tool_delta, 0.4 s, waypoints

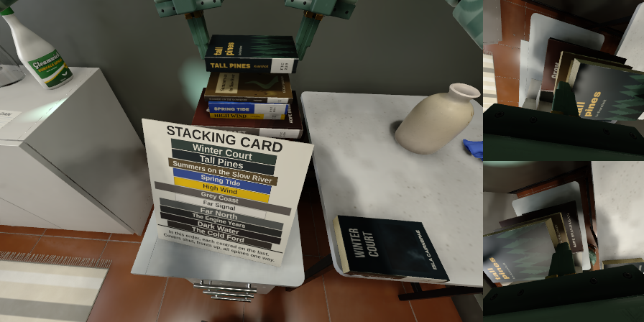R 116 177 420, -15 99 2, 99 15 -8, 0. L -75 180 431, 16 99 -1, 99 -16 -6, 0. Base. Head 9 52. Camera 1186, 0 78 62, 100 0 0

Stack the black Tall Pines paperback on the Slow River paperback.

R497493519503500500500 L497502518497500501500
